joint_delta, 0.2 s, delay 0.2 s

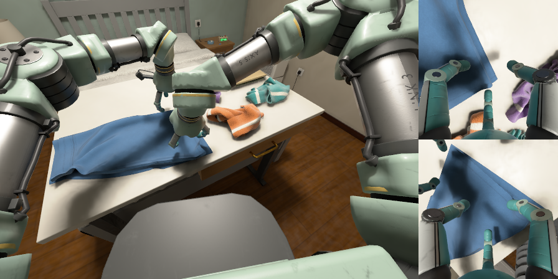R joints 119 14 -112 121 -123 73 71, 468 17 894, 44 16 -88, -83 -30 -47, 76, tips 0 -46 147, 40 23 146, -39 22 146. L joints 104 9 -104 62 -116 98 41, 656 72 888, 23 8 -97, 91 33 24, 76, tips 0 46 146, 39 -23 146, -40 -23 147. Torso joints 225. Base. Head -8 48. Camera 104 -11 1259, 66 -9 -75, -14 -99 0

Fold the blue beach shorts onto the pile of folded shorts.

R473486475507453490541500t500501500i500500500m500500500 L474509499529484475536501t500500501i501499501m500500500 B500500500 E500500
